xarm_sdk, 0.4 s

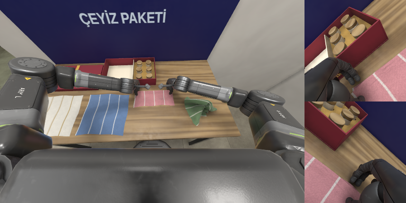R 490 -123 19, 0 0 -100, 99 10 0, 31, tips 15 24 124, 24 70 125, 6 70 125, -10 40 66, -21 39 59. L 480 107 20, 0 0 -100, -100 3 0, 30, tips 15 -24 124, 24 -69 125, 6 -70 125, -10 -40 66, -21 -39 60. Base. Head 0 60. Camera 65 0 614, 49 0 -87, 0 -100 0
right.set_servo_cartesian([489.6, -122.9, 18.9, -179.9, 0.0, 96.0])
right.set_gripper_position(272)
right.move_thumb(14.9, 23.9, 123.9)
right.move_index(24.2, 69.5, 125.0)
right.move_middle(6.4, 69.7, 125.1)
right.move_ring(-9.7, 40.0, 66.2)
right.move_little(-21.4, 39.0, 59.2)
left.set_servo_cartesian([480.4, 107.4, 19.8, 179.9, 0.0, -91.9])
left.set_gripper_position(268)
left.move_thumb(14.9, -24.2, 124.1)
left.move_index(23.6, -69.3, 125.1)
left.move_middle(6.2, -69.7, 125.2)
left.move_ring(-9.8, -40.0, 66.3)
left.move_little(-21.0, -39.0, 59.6)
base.move(0.0, 0.0, 0.0)
head.move(0.0, 59.9)

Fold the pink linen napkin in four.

right.set_servo_cartesian([489.5, -123.0, 34.2, -179.9, -0.1, 96.0])
right.set_gripper_position(271)
right.move_thumb(14.9, 24.0, 123.9)
right.move_index(24.2, 69.4, 125.0)
right.move_middle(6.4, 70.1, 125.2)
right.move_ring(-9.7, 40.0, 66.4)
right.move_little(-21.3, 39.3, 59.0)
left.set_servo_cartesian([480.1, 107.2, 34.7, 179.9, 0.0, -91.9])
left.set_gripper_position(265)
left.move_thumb(15.1, -23.7, 124.2)
left.move_index(23.5, -69.7, 125.2)
left.move_middle(6.2, -70.0, 125.4)
left.move_ring(-9.9, -39.8, 66.2)
left.move_little(-20.7, -38.9, 59.6)
